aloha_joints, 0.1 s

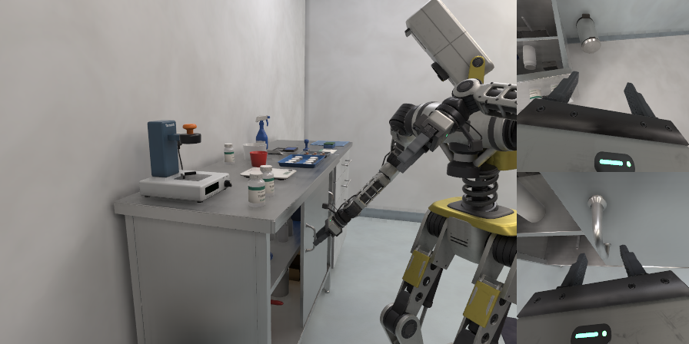R joints -46 36 8 87 -32 -17 -90, 210 -534 629, 58 -40 -70, -55 -84 2, 59. L joints 100 51 -77 141 -113 85 -142, 397 113 1099, 67 -21 -71, 64 65 41, 83. Torso joints 410. Camera 1023 721 1257, -39 -90 -21, -92 40 -2
[1.739, 0.898, -1.348, 2.468, -1.980, 1.476, -2.483, 0.76, -0.798, 0.624, 0.139, 1.525, -0.557, -0.301, -1.576, 0.54, 0.410]

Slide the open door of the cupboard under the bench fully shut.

[1.739, 0.899, -1.349, 2.468, -1.980, 1.477, -2.483, 0.76, -0.770, 0.651, 0.121, 1.492, -0.535, -0.301, -1.573, 0.54, 0.410]
